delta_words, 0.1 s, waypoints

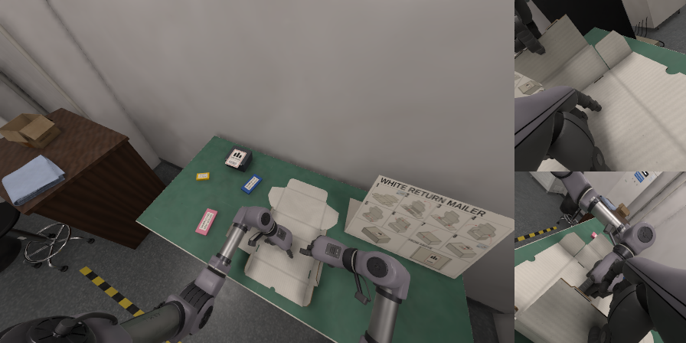R 205 670 114, -3 99 17, -90 -9 42, 30, tips 15 15 108, 24 77 110, 5 43 74, -11 40 66, -27 38 59. L 93 787 165, 0 100 0, -90 0 43, 73, tips 15 13 123, 26 -108 124, 5 -43 74, -11 -40 66, -27 -37 60. Base. Camera 1649, 0 81 58, 100 0 0

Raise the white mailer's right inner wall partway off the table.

R right 30 up 39 near 16 tipleft 1 close 1t500501500i500501500m500500500r500500500l500500500 L left 1 down 11 near 3 tipaway 1 tipleft 1 close 15t499493502i500504501m500500500r500500500l500500500 B500501500
